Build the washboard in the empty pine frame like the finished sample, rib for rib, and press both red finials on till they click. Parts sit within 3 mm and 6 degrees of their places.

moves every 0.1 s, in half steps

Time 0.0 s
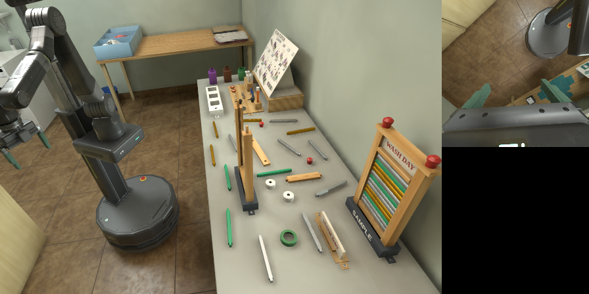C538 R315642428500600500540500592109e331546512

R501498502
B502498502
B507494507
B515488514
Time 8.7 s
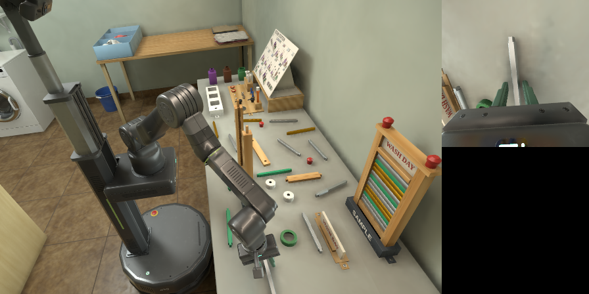C538 R518705351526597503404526489030e462589409

R500488479
R499486466
R501492459
R503500460
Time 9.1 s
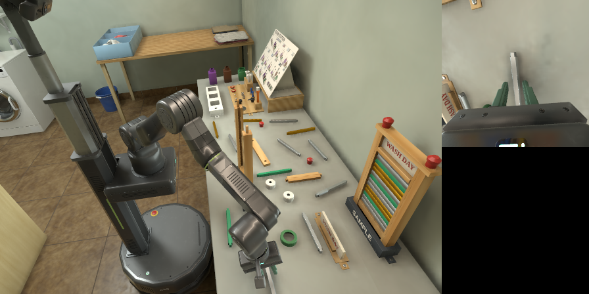C538 R518703343526597503404526489030e462592406

R505506469
R504508480
R502504490
R499500498
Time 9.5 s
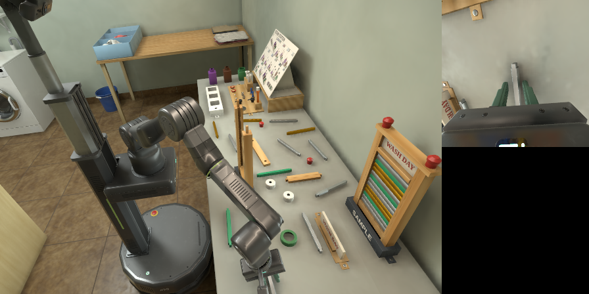C538 R519705339525597503404526489030e463596403

hold
R498496501500500500470
hold
hold
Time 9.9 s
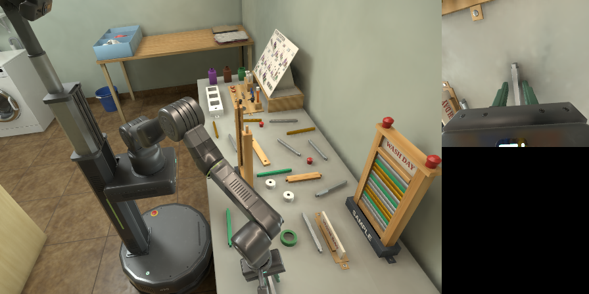C538 R519705339525597503404526489030e463596403

R497498503
hold
hold
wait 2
R497472503
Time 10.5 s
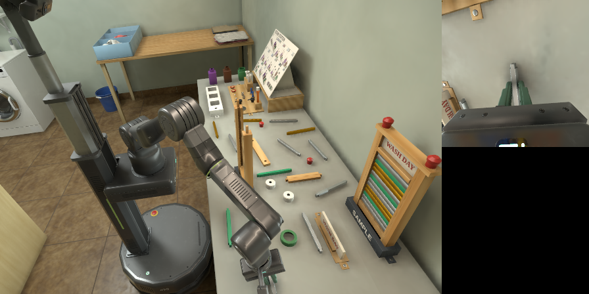C538 R519705339525597503404525489014e463596403

R495442507
R487412522
R481396538
R473386554
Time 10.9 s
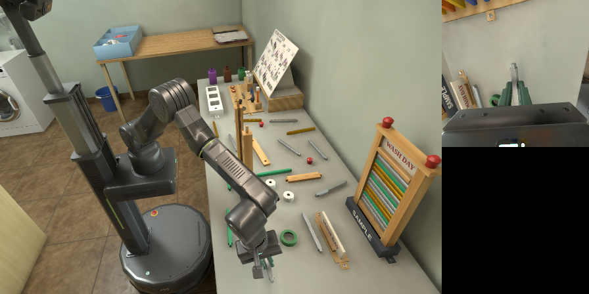C538 R516686344526597503404526489014e458585409

R469386562
R467386566
R466386564
R466386564504500502500
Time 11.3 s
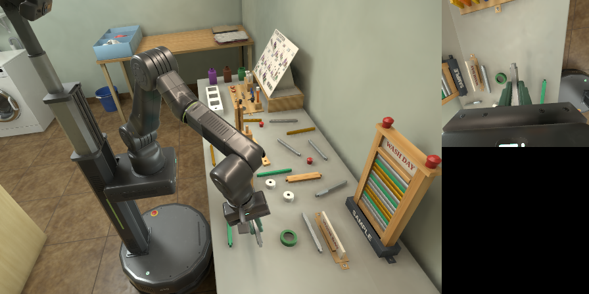C538 R509662358526597503404526489014e447567423

R467388566
R469388567504500502500
R467386569
R470388569503500503500
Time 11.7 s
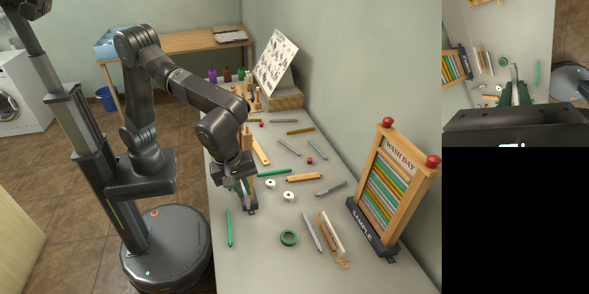C538 R503638372525597505404525490014e435555438

R473390572503500503500
R475392575
R478394581504498502500
R484400588
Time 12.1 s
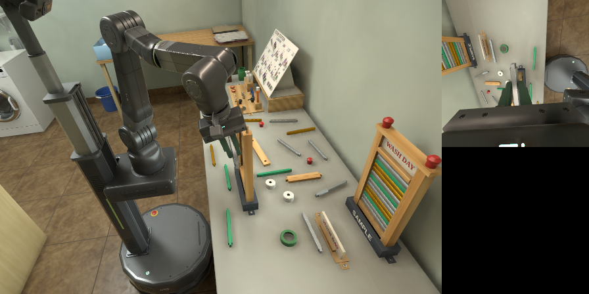C538 R498615388523597506403524490014e423548451

R494406593
R509420604
R523440613
R534468617
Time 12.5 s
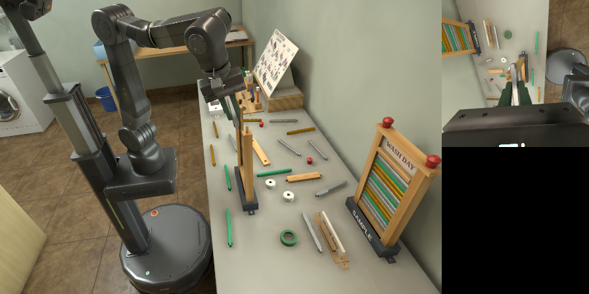C538 R501600411523597506403524490014e414544462

R540492612
R533518586
R519538552
R509536522
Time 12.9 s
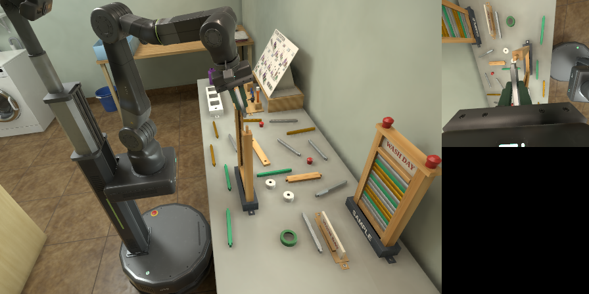C538 R507605426523597507403523490014e412544466

R502524506
R498512501
hold
hold
hold
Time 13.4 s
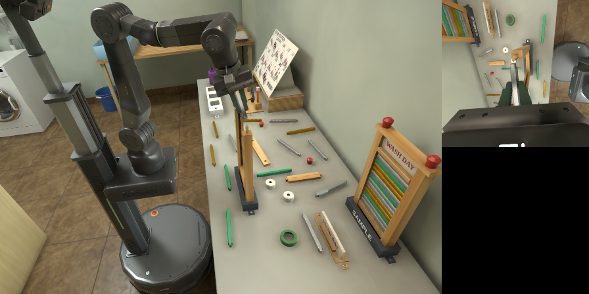C538 R507607426523597507403524490014e412544466

hold
R500498500
R500500500
R500500500
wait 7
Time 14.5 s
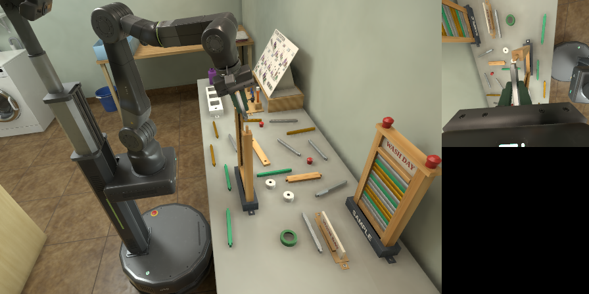C538 R507608426523597507403524490014e412544466

R500518500
R500536500
R500538500500502500500
R500528503
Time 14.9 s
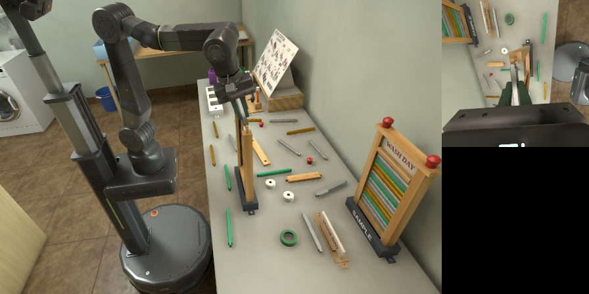C538 R507614426523597507403524491014e413544466

R498522504
R498518501
R499512496
R499506493497500500500
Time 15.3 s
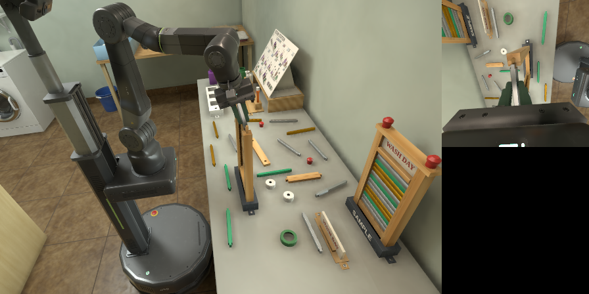C538 R508618426523597507403524491014e414544465

R499504496494500500500
R498504501494500500500
R500504503496500498500
R500504503496500498500
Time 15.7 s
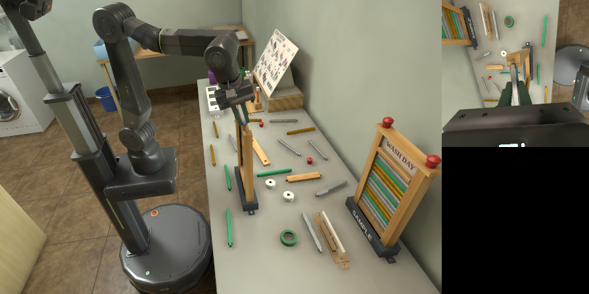C538 R508619425524597503403524490014e413544466

R498502501
hold
hold
R498520501
R498546501
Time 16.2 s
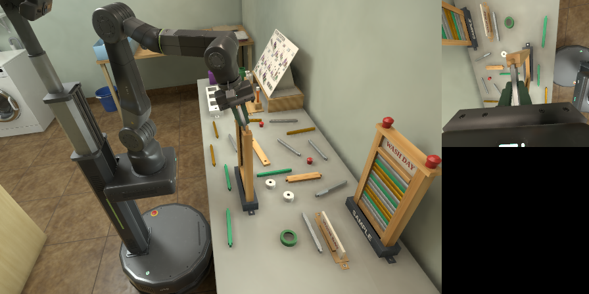C538 R508620425524597502403524489014e413544466

R498572501
R498586501
R498594501
R498596501
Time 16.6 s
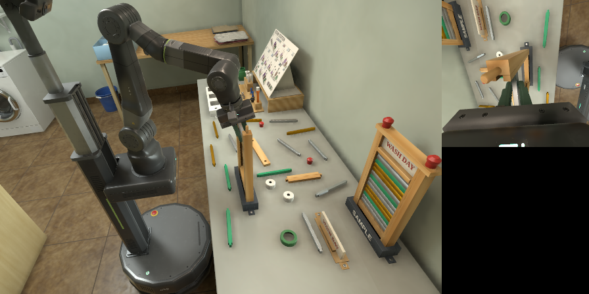C538 R508638426524597503403524489014e418545464

R498598501
R498598501
R498596501
R498596501
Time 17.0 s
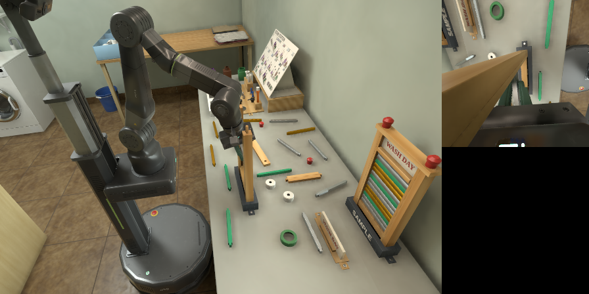C538 R508659426524597503403524489014e428548461

R498596501
R498594501
R498586501
R497576503
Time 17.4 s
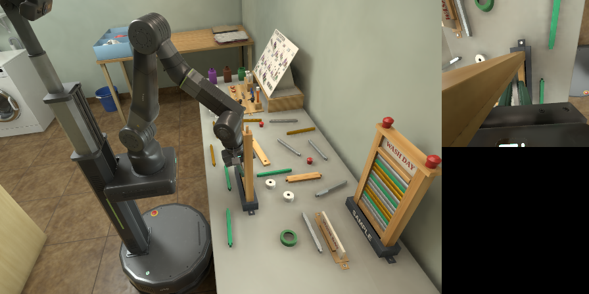C538 R508680426524597503403524489014e442553457

R498554501
R498536501500498500514
R498516501
R498504501500500500500
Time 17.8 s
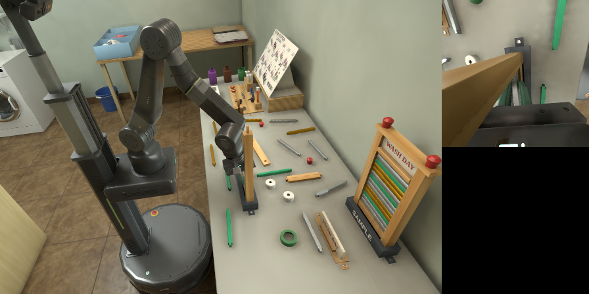C538 R508688426523597503403524489014e448556455

hold
hold
hold
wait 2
R498474501
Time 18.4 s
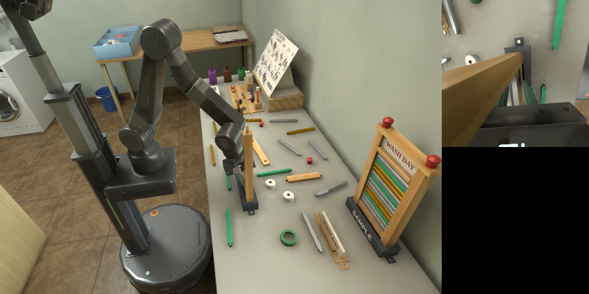C538 R508688426523597503403523489028e448556455

R498444501
R497414503
R495394504
R497380508
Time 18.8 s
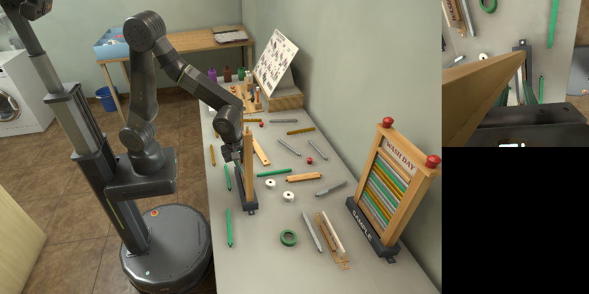C538 R507669426524597503403524489028e436551459

R495374512
R493372517
R493374519
R491374524
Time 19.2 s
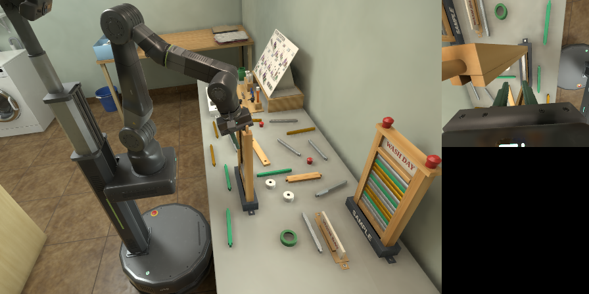C538 R506642430524597503403524489028e419545465

R493376528500498500500
R491376532500494500500
R491380538501492502500
R494384548501490502500
